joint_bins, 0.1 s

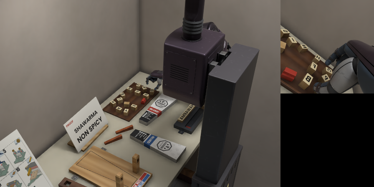R joints -25 43 1 99 33 -15 12, 395 -343 101, 34 6 -94, 94 0 34, 25, tips 13 13 105, 13 66 105, 5 36 62, -8 34 55, -18 32 50. Torso joints 841. Base. Camera -364 965 1151, 43 -68 -59, -85 -53 -1

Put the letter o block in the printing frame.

144 109 141 126 100 102 141 78 128 128 128 128 128 128 128 128 128 128 128 128 128 128 128 128 128 128 128
